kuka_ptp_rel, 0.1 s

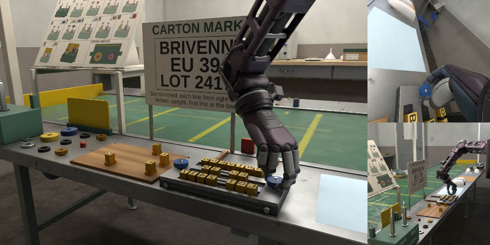R joints 97 36 -141 94 -84 81 2, 414 -283 28, 0 0 -100, -63 -77 0, 22, tips 12 21 104, 20 56 105, 5 56 105, -9 36 47, -18 35 43. Torso joints 641. Base. Camera -53 -371 242, 84 48 -24, 49 -87 -1

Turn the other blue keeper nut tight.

PTP_REL {A1 -0.53, A2 0.47, A3 0.05, A4 -4.18, A5 7.05, A6 0.04, A7 4.05}
GRIP(6.9)
